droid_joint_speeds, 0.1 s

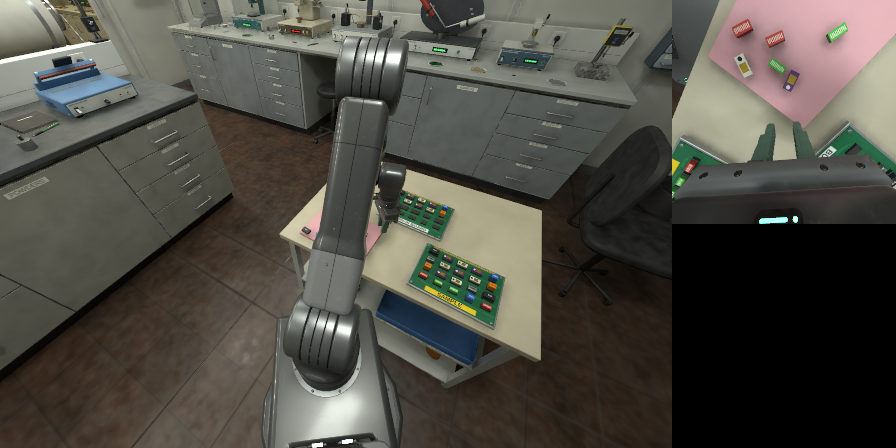R joints 21 47 94 0 38 -116, 472 -231 69, 0 0 -100, 100 9 0, 25. Torso joints 408. Base. Camera -90 -9 737, 66 -6 -75, -9 -100 0

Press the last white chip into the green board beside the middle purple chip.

[-0.31, -0.20, 0.61, -0.03, -0.41, -0.34, 0.78, 0.000, 0.000, 0.000, 0.00]
